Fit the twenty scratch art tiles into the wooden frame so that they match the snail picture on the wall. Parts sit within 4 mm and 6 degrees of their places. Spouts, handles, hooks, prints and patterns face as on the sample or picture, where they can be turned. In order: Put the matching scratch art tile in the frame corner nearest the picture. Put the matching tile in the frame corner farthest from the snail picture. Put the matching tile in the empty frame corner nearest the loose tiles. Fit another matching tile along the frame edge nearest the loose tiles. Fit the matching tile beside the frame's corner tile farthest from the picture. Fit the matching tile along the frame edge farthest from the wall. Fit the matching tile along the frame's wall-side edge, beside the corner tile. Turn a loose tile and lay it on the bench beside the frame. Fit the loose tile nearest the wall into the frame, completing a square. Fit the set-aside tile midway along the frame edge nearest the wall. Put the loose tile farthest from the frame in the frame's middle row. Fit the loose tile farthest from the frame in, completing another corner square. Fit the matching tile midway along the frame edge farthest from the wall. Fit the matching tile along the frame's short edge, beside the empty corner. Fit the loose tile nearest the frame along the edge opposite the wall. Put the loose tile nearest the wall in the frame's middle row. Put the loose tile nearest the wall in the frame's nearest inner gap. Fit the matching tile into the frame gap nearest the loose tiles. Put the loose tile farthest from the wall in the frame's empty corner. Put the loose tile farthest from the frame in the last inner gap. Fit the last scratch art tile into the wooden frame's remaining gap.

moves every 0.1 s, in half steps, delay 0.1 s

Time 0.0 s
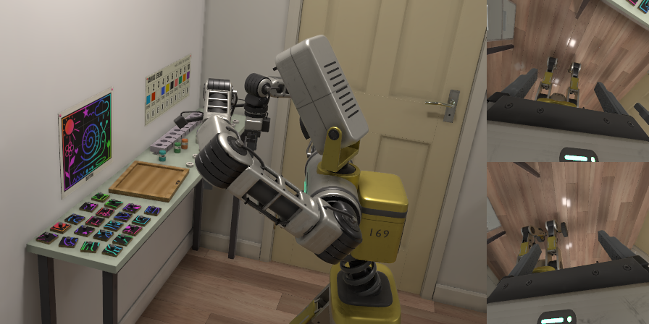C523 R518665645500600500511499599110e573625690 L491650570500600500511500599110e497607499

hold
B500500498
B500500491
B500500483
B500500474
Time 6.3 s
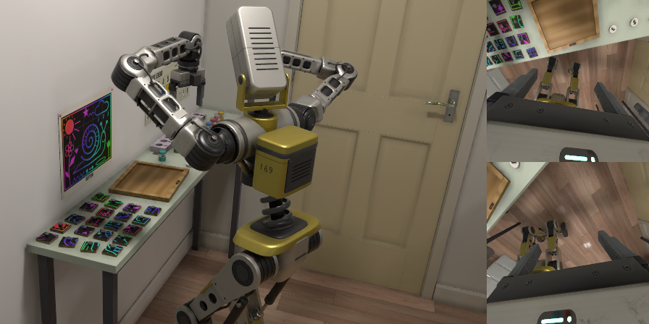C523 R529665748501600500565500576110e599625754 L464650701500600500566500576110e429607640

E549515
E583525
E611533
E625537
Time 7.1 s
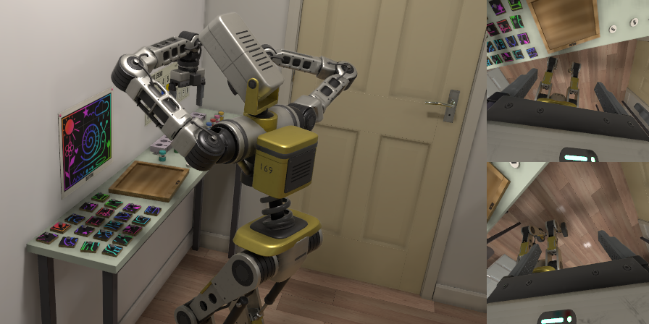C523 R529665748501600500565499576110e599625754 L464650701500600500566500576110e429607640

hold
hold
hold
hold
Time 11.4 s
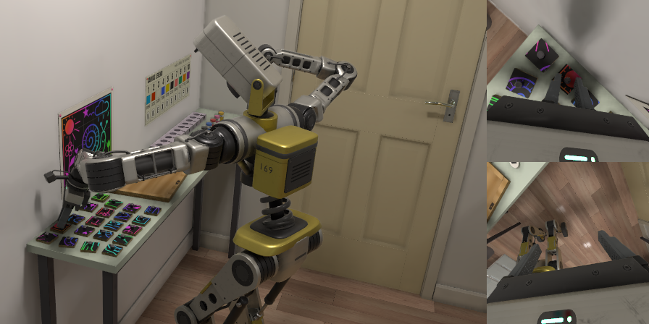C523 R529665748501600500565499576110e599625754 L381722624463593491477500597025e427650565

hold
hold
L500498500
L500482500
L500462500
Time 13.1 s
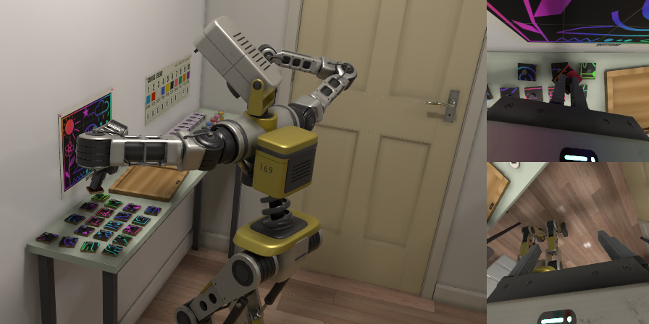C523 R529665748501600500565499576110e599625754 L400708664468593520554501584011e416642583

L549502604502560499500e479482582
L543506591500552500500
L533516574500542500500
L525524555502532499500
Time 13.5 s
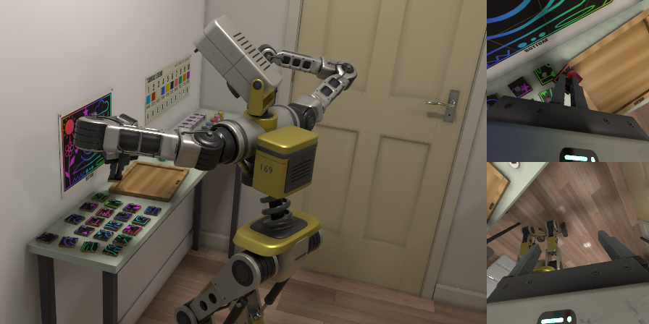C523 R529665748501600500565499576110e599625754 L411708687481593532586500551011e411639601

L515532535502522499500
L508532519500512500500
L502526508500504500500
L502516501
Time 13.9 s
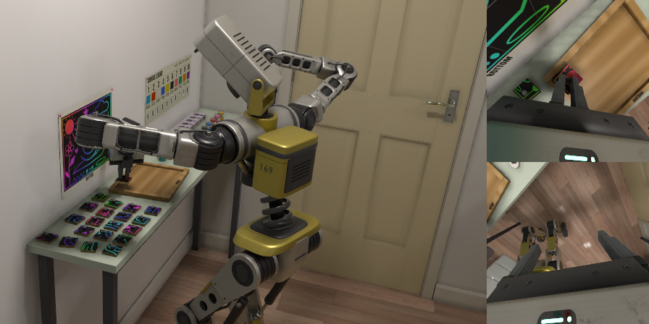C523 R529665748501600500565499576110e599625754 L415715696487593535594500535011e410641609

hold
L499502498
hold
hold
L500510500
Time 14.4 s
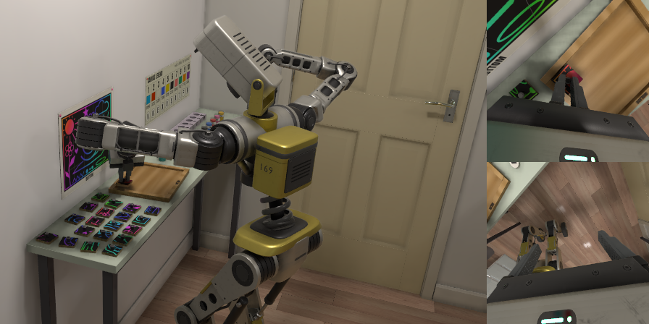C523 R529665748501600500565500576110e599625754 L415717696487593535594500535011e410642610

L500518500500502500500
L498516499
L495510497
L495506497
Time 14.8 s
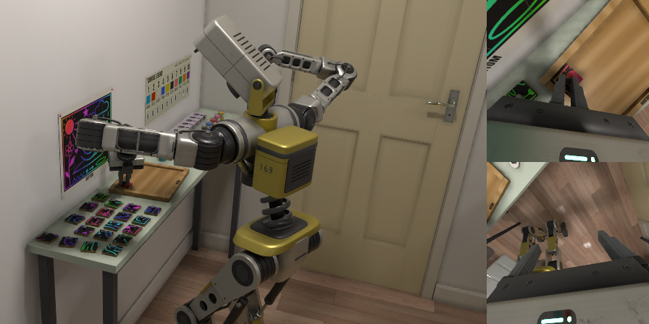C523 R529665748501600500565500576110e599625754 L415720696487593535594500534011e410644610

L498504499500498500515
hold
L500502500
hold
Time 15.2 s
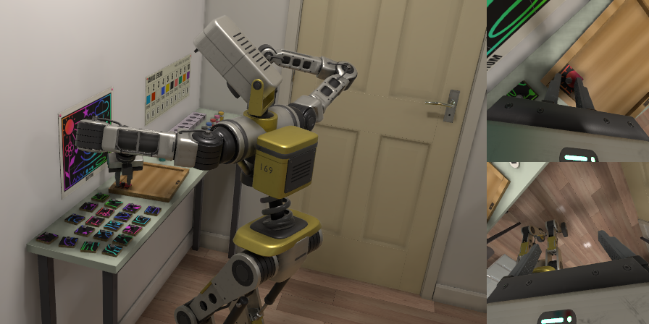C523 R529665748501600500565500576110e599625754 L414720696487593535594500535026e410644610

L500498500
L499482498
L496464495500498500500
L486458483498490499500
L475462468495480497500e505476475
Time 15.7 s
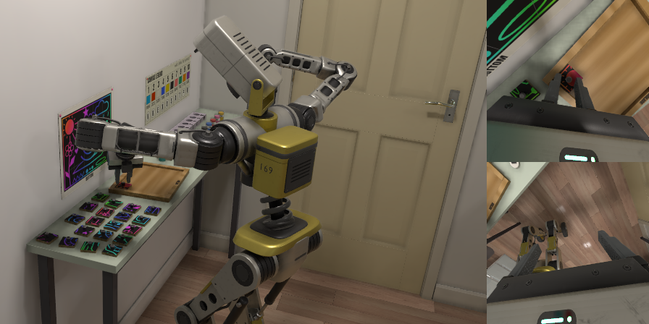C523 R529665748501600500565500576110e599625754 L414717695487593535594500535026e410643608

L459474448491468497500
L448488432488460493500
L452508437489462493500
L462522451492468494500
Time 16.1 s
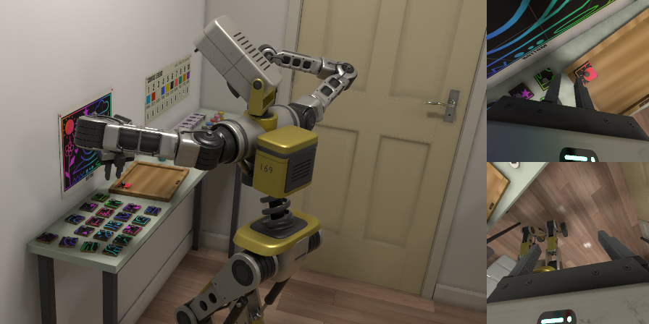C523 R529665748500600500565500576110e599625754 L405711685483595526584500555026e411639601

L474532468495480497500
L484532482498488499500
L493524492
L499516496
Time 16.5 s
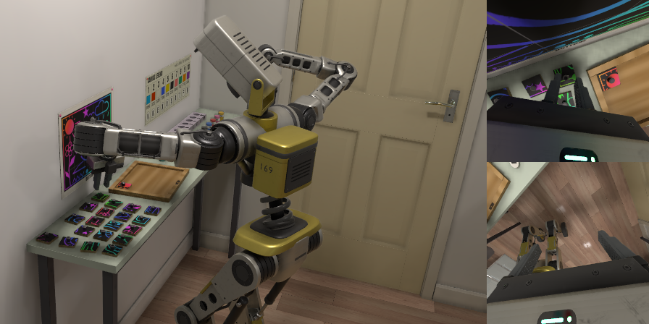C523 R529665748501600500565500576110e599625754 L399717677482597519573500568026e412642598

hold
hold
L501500502
hold
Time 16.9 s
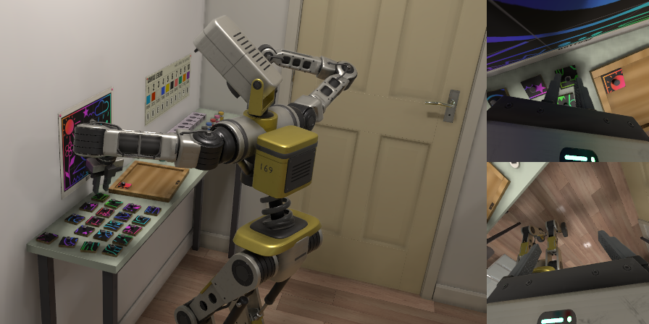C523 R529665748500600500565500576110e599625754 L399719676482597519572500569026e411643598

hold
hold
L500514500
L500526500
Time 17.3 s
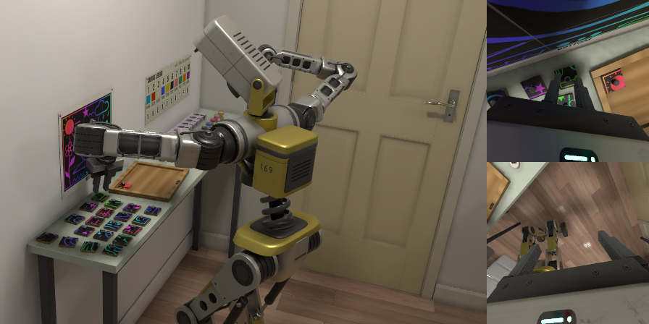C523 R529665748501600500565499576110e599625754 L399719677482597519573500569026e411643598

L500522500
L500508500500500500474
hold
hold
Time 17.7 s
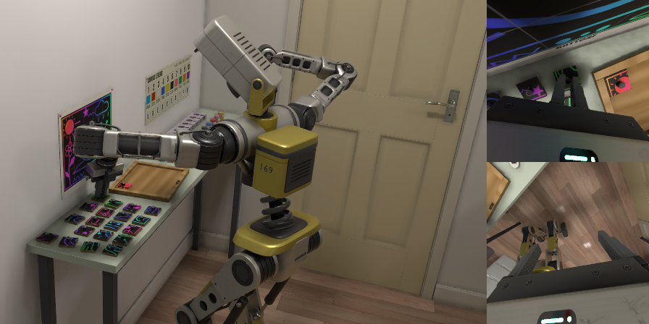C523 R529665748501600500565499576110e599625754 L399723677482597519573500569011e411644599

hold
L500498500
L500480500
L500460500e503480491
L503448503500498500500e504472493
L509444510500492500500
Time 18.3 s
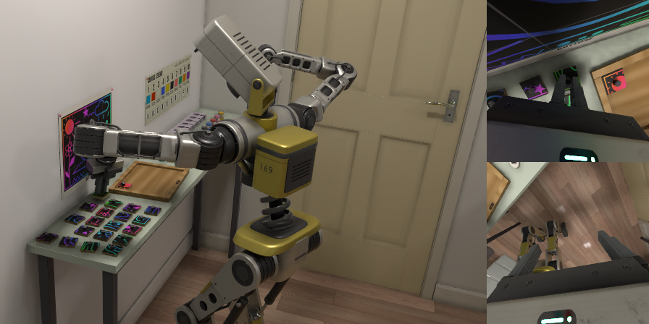C523 R529665748501600500565499576110e599625754 L399718676482597519573500569011e411642598

L522454525500480500500
L536468537500468500500
L554482554500454500500
L567492569500442500500
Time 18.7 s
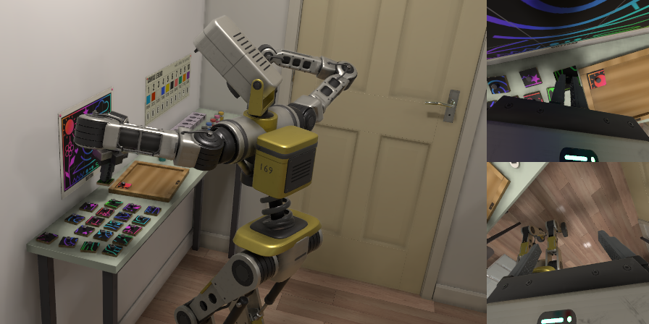C523 R529665748501600500565499576110e599625754 L404709681480597516562500579011e411637603

L580500582500432500500
L588500588502426499500e524486647
L591500591502422499500
L591500591502420499500
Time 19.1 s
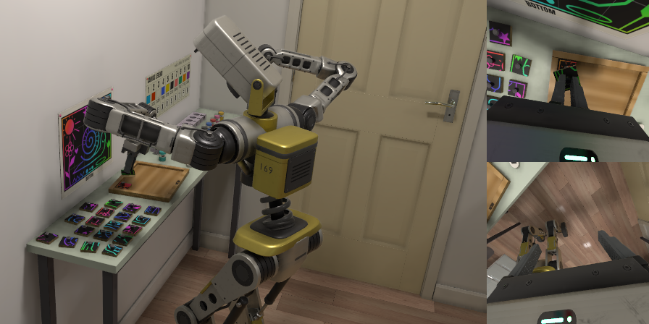C523 R529665748501600500565499576110e599625754 L420708698474597504517500598011e413634630

L591502593502420499500
L591500591502422499500
L584502583500430500500
L572506572500440500500
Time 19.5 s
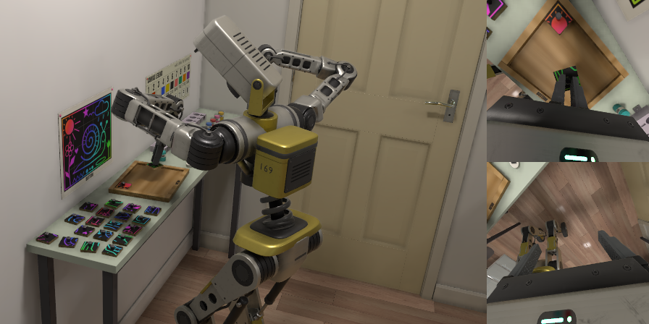C523 R529665748501600500565499576110e599625754 L440708718477597489458500591011e427637659

L557516558502452501500
L543526543502462501500
L525532528502476499500
L514532517502486499500
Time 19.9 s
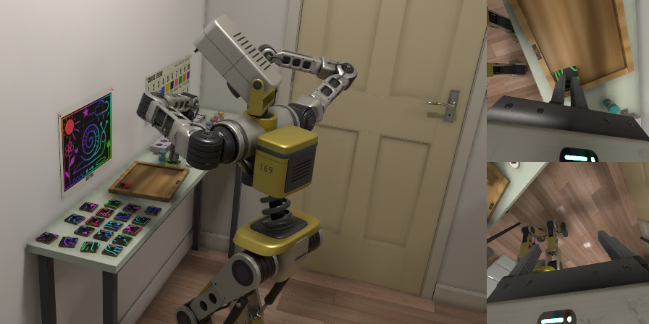C523 R529665748501600500565499576110e599625754 L454711731482597481427500569011e442643674

L504526507
L501516502
L500508500
hold
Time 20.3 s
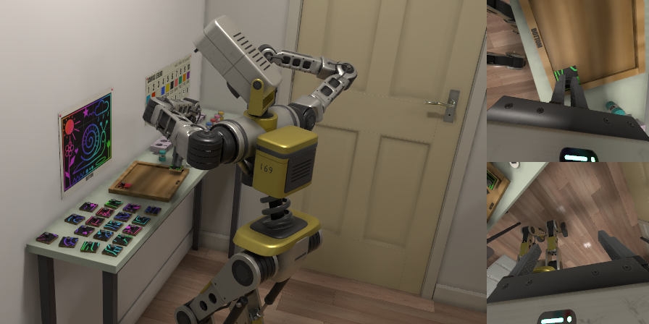C523 R529665748501600500565499576110e599625754 L456717733484597480423500564011e445647677

hold
L498500501498500501500
hold
L500500500
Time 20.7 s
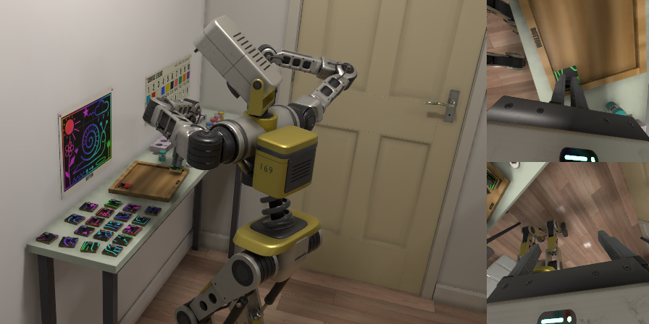C523 R529665748501600500565500576110e599625754 L455717734484597480423500564011e446648677

hold
L501508498
L501516498
L502516501
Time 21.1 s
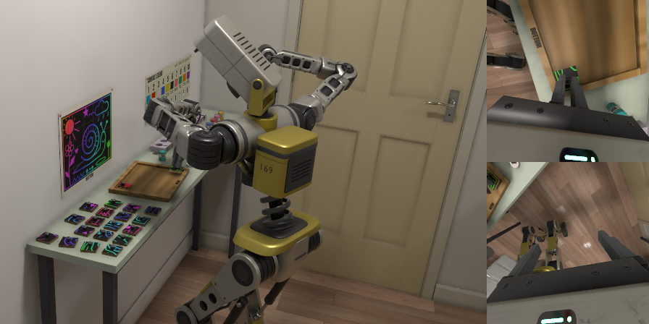C523 R529665748500600500565500576110e599625754 L456718733483597480423500564011e446648677

L505512503
L505508503
L502504501502500499515
hold
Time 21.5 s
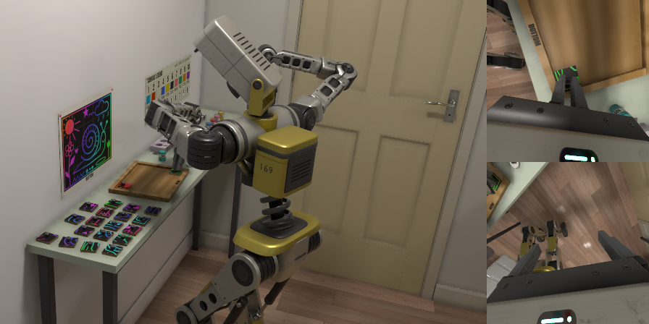C523 R529665748501600500565499576110e599625754 L456720734483596480423500564016e446649677

L498500501500500500500
hold
L500496500
L499482498
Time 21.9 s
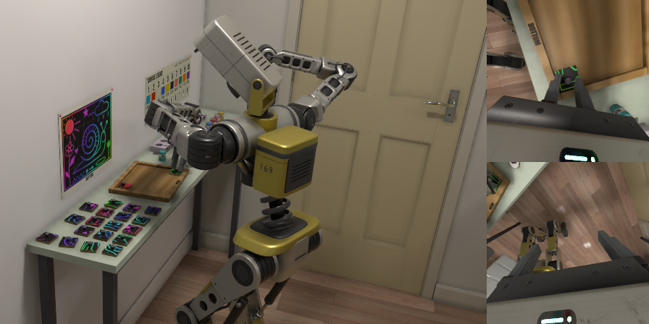C523 R529665748501600500565500576110e599625754 L456721734483597480423500564026e446650677

L498466494500498500500
L492458480501494498500
L484460463503488497500
L475472439505482496500
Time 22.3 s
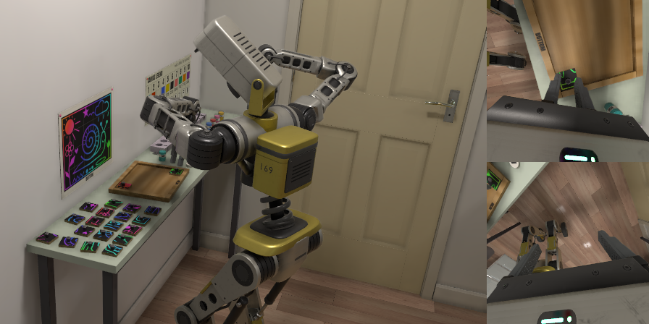C523 R529665748500600500565500576110e599625754 L455713731485597481421500562026e443645675

L468484418507476496500
L459492400509470495500e414472403
L454498384510464493500e417476387
L452502377510462493500
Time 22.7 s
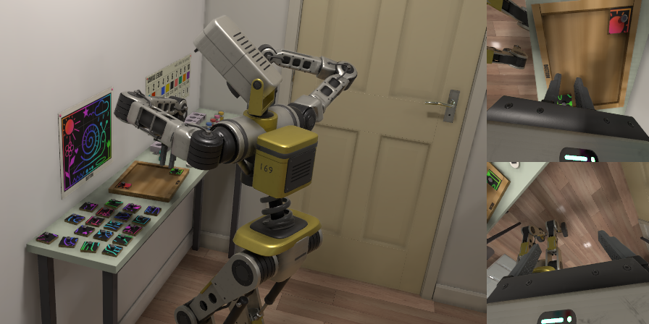C523 R529665748500600500565500576110e599625754 L446710708493599485409499542026e422638652

L452502377511462495500
L452500379510464497500
L452502379510464497500
L456504390510466497500
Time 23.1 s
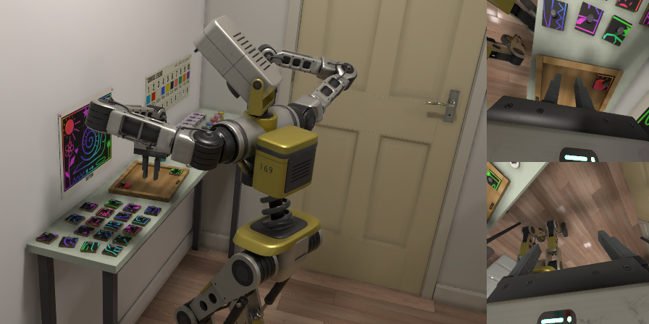C523 R529665748500600500565500576110e599625754 L437710685498600492402500519026e412637629

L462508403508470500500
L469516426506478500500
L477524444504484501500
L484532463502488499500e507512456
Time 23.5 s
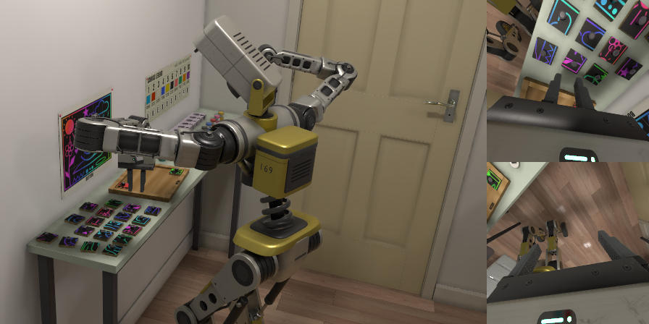C523 R529665748500600500565500576110e599625754 L429712666500600499400500499026e411640601

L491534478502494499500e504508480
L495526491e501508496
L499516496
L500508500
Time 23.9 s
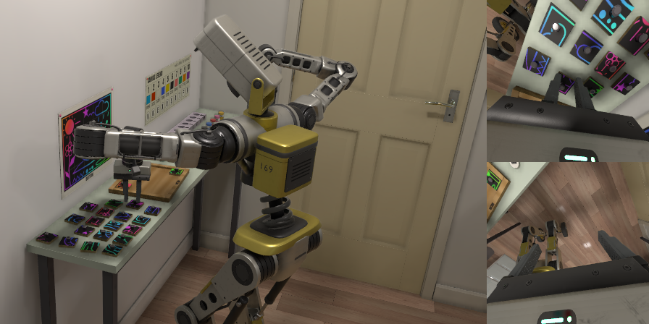C523 R529665748501600500565499576110e599625754 L428719661500600500400500494026e412643594

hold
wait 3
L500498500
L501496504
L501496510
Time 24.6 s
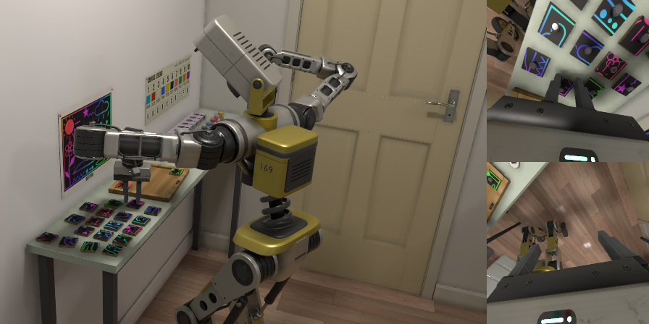C523 R529665748501600500565500576110e599625754 L428719662500600500400500494026e412643594

L504498526
L507502537
L507502531500498500500
L505502517
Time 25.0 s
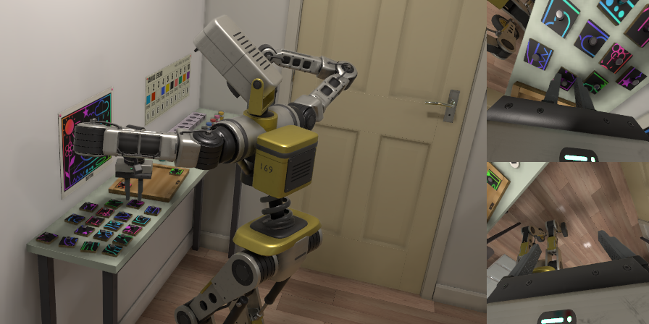C523 R529665748501600500565499576110e599625754 L429719667500600500400500495026e411642600

L502502508
hold
hold
hold
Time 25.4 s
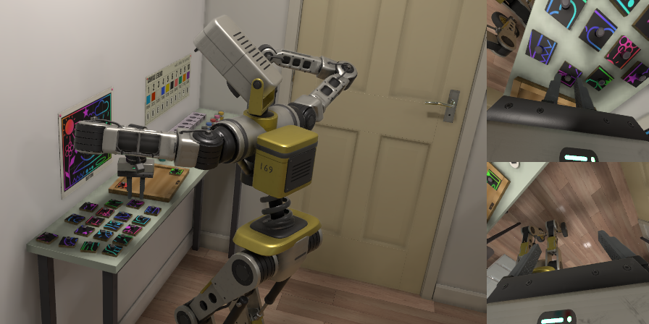C523 R529665748501600500565499576110e599625754 L429719669500600500400500494026e411642603

L500514500
L500526500
L498522501
L500510500500500500474
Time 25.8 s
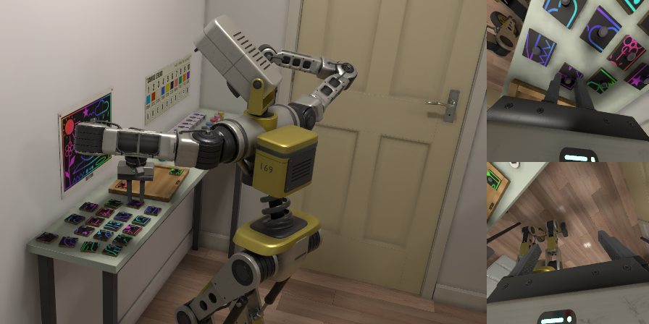C523 R529665748501600500565499576110e599625754 L429723669500600500400500494026e410644603

hold
hold
hold
L500498500
L500480500
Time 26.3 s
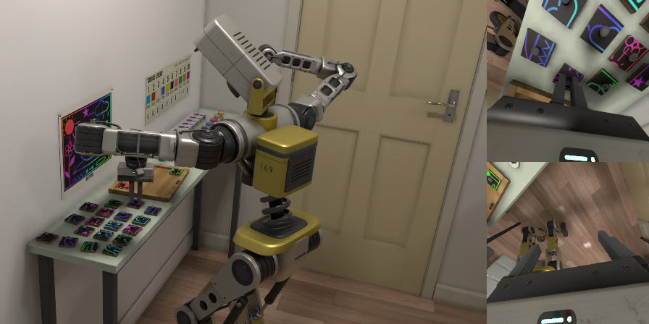C523 R529665748501600500565500576110e599625754 L429723669500600500400500494011e410644604

L500460500500502500500
L500446500500504500500
L501442502500508500500
L504452505500522500500e504474499
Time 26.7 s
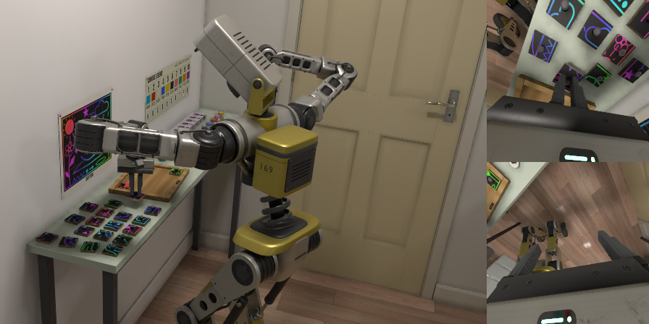C523 R529665748501600500565500576110e599625754 L429714669500600500400500496011e411641602

L507468510500538500500
L512482513498554501500
L514492517500568500500
L517498520500580500500
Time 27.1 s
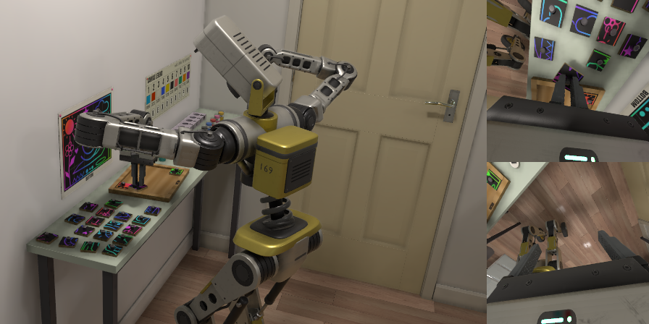C523 R529665748501600500565500576110e599625754 L431708671500600500404500529011e411638603

L519500521500588500500e498494528
L519500521500590500500
L519500521500592500500
L519500521500592500500
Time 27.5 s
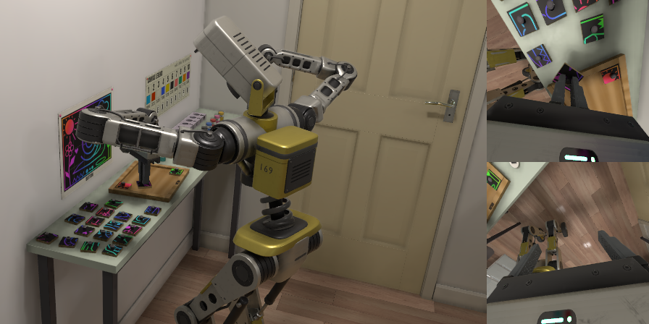C523 R529665748501600500565500576110e599625754 L435707676500600500442500581011e411637609

L520500523500592500500
L520500523500592500500e502494533
L519500521500594500500
L517500522500594500500
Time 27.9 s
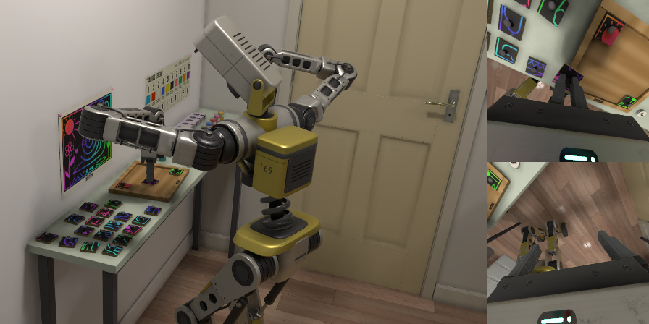C523 R529665748501600500565499576110e599625754 L440708681500600500508500600011e411637616

L517500522500592500500
L519500521500592500500
L519500521500590500500
L517502520500582500500e504498526
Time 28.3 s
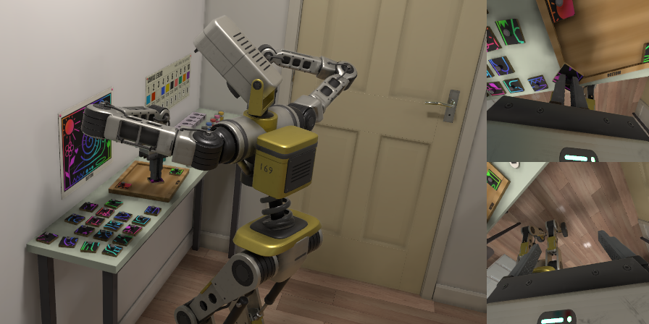C523 R529665748501600500565499576110e599625754 L444708686500600500571500571011e411638622

L515506516500574500500
L512516513500558500500
L509528510500544500500
L506534506500530500500
